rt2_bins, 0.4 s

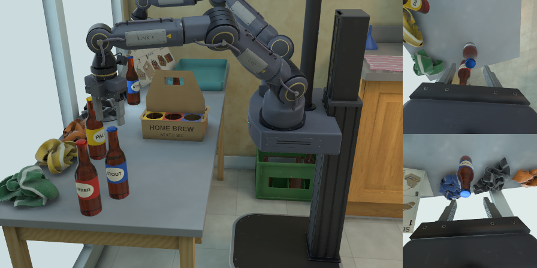R 711 -268 262, 37 -1 -93, 3 100 0, 64. L 562 477 254, 0 0 -100, -93 37 0, 65. Base. Camera 177 1523 719, 11 -90 -43, -99 -12 -1

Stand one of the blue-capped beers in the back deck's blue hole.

0 133 121 124 128 128 128 107 128 128 128 128 128 128 104 128 128 128
